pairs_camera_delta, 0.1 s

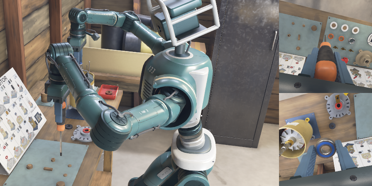R -271 -136 1603, -7 89 45, -11 44 -89, 39. L -249 72 1143, -9 90 43, -12 42 -90, 29. Base. Camera 921, 7 -90 -43

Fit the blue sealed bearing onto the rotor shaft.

R: position x=+0 y=+0 z=+0 rotation rx=-0.1 ry=+0.0 rz=+0.0 grip=-39 | L: position x=+0 y=-1 z=+0 rotation rx=-0.1 ry=+0.0 rz=+0.0 grip=-28 | base forward=+0 left=-24 turn_left=+0.0
